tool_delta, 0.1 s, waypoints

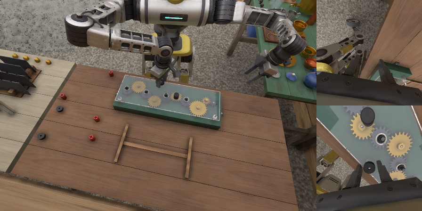R 32 638 512, 0 100 0, -61 0 -79, 40. L 444 611 532, -37 93 4, -13 0 -99, 48. Base. Camera 1559, 2 86 51, 100 -2 0

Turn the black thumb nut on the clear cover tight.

R500500501500500468500 L500500500500500498500 B499500500
